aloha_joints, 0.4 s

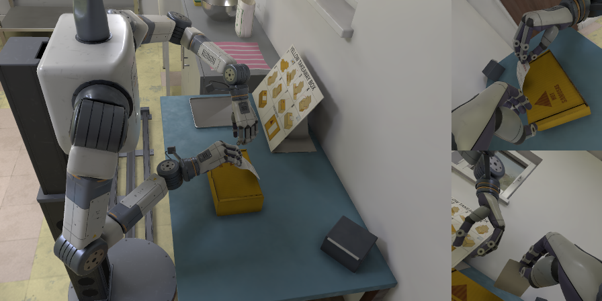R joints -17 13 -44 116 -102 -33 96, 423 4 970, 86 20 -47, 46 10 88, 0, tips 15 41 124, 21 51 125, 5 52 125, -12 47 121, -28 49 109. L joints 61 54 -80 111 84 -50 -27, 456 132 938, -1 3 -100, -22 98 3, 26, tips 15 -26 125, 21 -67 125, 4 -67 126, -12 -68 121, -28 -70 109. Torso joints 785. Base. Camera 196 -828 1761, 17 73 -67, 99 -15 8
[1.058, 0.938, -1.400, 1.934, 1.471, -0.878, -0.469, 0.27, 0.015, -0.026, 0.125, 0.021, -0.067, 0.125, 0.004, -0.067, 0.126, -0.012, -0.068, 0.121, -0.028, -0.070, 0.109, -0.295, 0.229, -0.772, 2.023, -1.785, -0.571, 1.668, 0.00, 0.015, 0.041, 0.124, 0.021, 0.051, 0.125, 0.005, 0.052, 0.125, -0.012, 0.047, 0.121, -0.028, 0.049, 0.109, 0.785, 0.000, 0.000, 0.000]

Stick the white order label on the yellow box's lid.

[1.059, 0.939, -1.400, 1.936, 1.470, -0.877, -0.467, 0.27, 0.015, -0.026, 0.125, 0.021, -0.067, 0.125, 0.004, -0.068, 0.126, -0.012, -0.068, 0.121, -0.028, -0.071, 0.109, -0.281, 0.251, -0.811, 1.965, -1.852, -0.628, 1.760, 0.00, 0.016, 0.050, 0.121, 0.020, 0.042, 0.122, 0.005, 0.048, 0.122, -0.013, 0.046, 0.121, -0.028, 0.049, 0.109, 0.785, 0.000, 0.000, 0.000]
